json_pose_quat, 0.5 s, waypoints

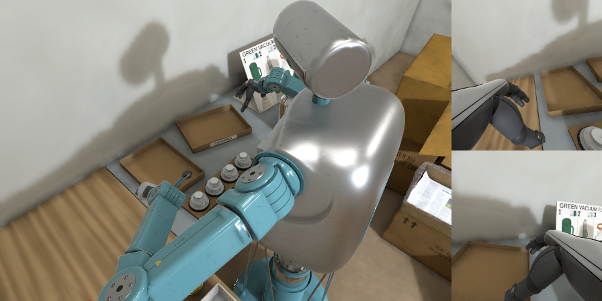R 452 -338 1015, 37 34 -86, 67 -74 0, 89, tips 15 -5 124, 21 99 125, 4 99 125. L 396 225 1007, 10 -39 -92, -98 -18 -3, 67, tips 15 -6 124, 21 -87 125, 4 -88 125. Base. Camera -115 601 1796, 41 -59 -70, -83 -56 -1
{"right": {"position": [0.452, -0.338, 1.015], "rotation": [0.096, -0.901, -0.346, -0.244], "gripper": 0.089, "thumb": [0.015, -0.005, 0.124], "index": [0.021, 0.099, 0.125], "middle": [0.004, 0.099, 0.125]}, "left": {"position": [0.396, 0.225, 1.007], "rotation": [0.120, 0.749, -0.630, 0.166], "gripper": 0.067, "thumb": [0.015, -0.006, 0.124], "index": [0.021, -0.087, 0.125], "middle": [0.004, -0.088, 0.125]}, "base": [0.000, 0.000, 0.000]}

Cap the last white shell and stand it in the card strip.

{"done": true}
